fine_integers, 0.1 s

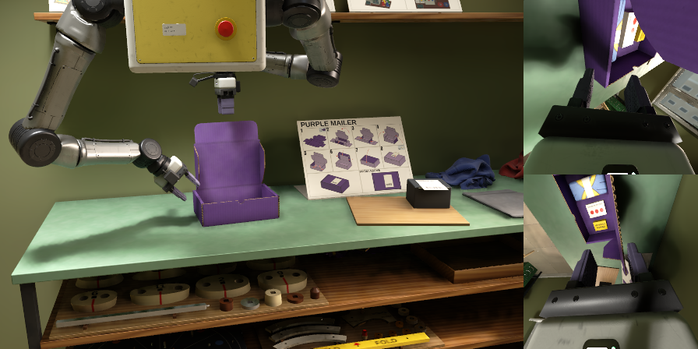R 429 -38 336, -5 -2 -100, 97 24 -5, 49. L 284 78 111, 17 -69 -71, 12 -69 71, 50. Base. Camera -1208 -107 534, 97 -3 -25, -3 -100 -1
42933,-3778,33610,-19206,-24476,706,4936,28390,7816,11090,23463,2298,1381,4987,0,0,0

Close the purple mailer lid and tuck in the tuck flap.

42943,-3814,33610,-19197,-24477,693,4992,28343,7528,10945,23424,2826,1203,4987,-4,-3,3
